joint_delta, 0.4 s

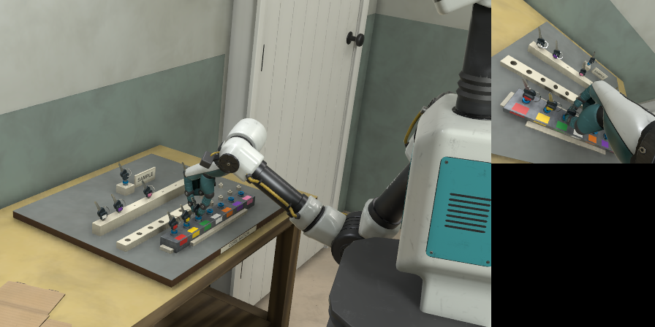R joints 21 14 105 0 -88 22, 521 -337 77, 1 0 -100, 93 -38 1, 0, tips 15 37 124, 16 55 125, 7 45 63, -10 43 56, -22 42 51. Torso joints 342. Base. Camera 79 1024 773, 23 -90 -38, -96 -28 9

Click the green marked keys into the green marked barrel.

R508500506503478497500t501513496i502487495r500499500l501499500 B500500500
